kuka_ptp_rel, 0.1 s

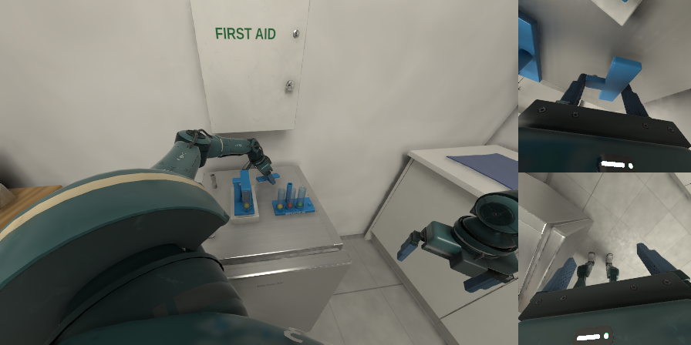R joints 65 11 -60 82 58 -106 40, 512 -32 1005, 8 2 -100, 30 -95 1, 110. L joints 75 63 -102 48 -56 48 -40, 547 560 895, 41 -17 -90, 22 97 -8, 63. Torso joints 466. Base. Head 51 36. Camera 85 68 1411, 51 63 -58, 78 -63 0

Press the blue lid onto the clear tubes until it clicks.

R: PTP_REL {A1 -0.07, A2 0.00, A3 -0.05, A4 -0.05, A5 -0.06, A6 0.10, A7 -0.04}
L: PTP_REL {A1 4.07, A2 -0.17, A3 -5.07, A4 2.12, A5 -1.28, A6 0.59, A7 10.37}
L: GRIP(53.9)
SET_torso({t1 0.8})
